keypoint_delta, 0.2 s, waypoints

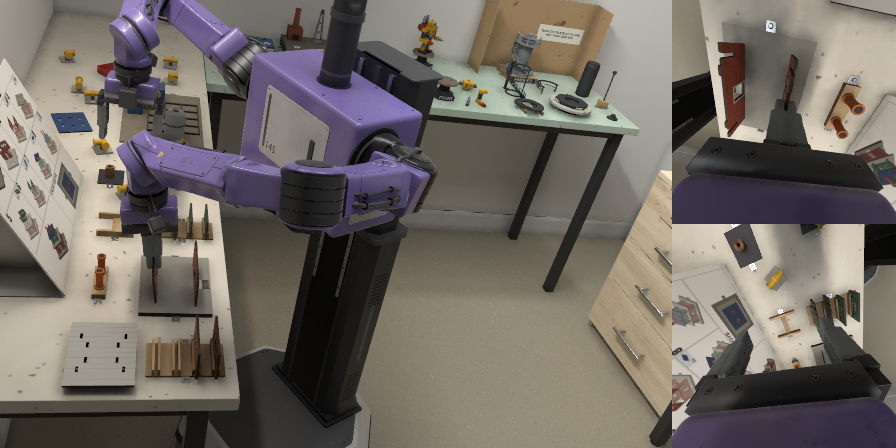R -287 681 1302, 0 100 0, 100 0 3, 94. L -182 798 1062, 12 99 2, -97 13 -19, 3. Base. Camera 863, 10 53 84, 98 -19 0

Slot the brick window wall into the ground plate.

R500500500 L506501501494500498485503496 B500500500
